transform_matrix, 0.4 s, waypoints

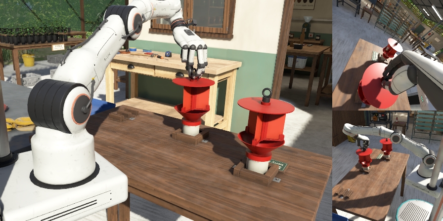R 695 205 1143, 1 -6 -100, -8 -100 6, 14, tips 21 48 176, 33 82 177, 8 83 178, -15 61 79, -31 59 72. Base. Camera -193 -709 1392, 60 74 -31, 78 -62 4
matrix: 0.997 -0.082 0.006 0.695 -0.082 -0.995 -0.056 0.205 0.011 0.056 -0.998 1.143; gripper: 0.014; thumb: 0.021 0.048 0.176; index: 0.033 0.082 0.177; middle: 0.008 0.083 0.178; ring: -0.015 0.061 0.079; little: -0.031 0.059 0.072
base: 0.000 0.000 0.000

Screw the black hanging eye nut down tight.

matrix: 0.997 -0.083 0.005 0.695 -0.082 -0.995 -0.055 0.205 0.009 0.055 -0.998 1.143; gripper: 0.017; thumb: 0.021 0.046 0.176; index: 0.033 0.084 0.177; middle: 0.008 0.086 0.178; ring: -0.014 0.061 0.079; little: -0.030 0.059 0.072
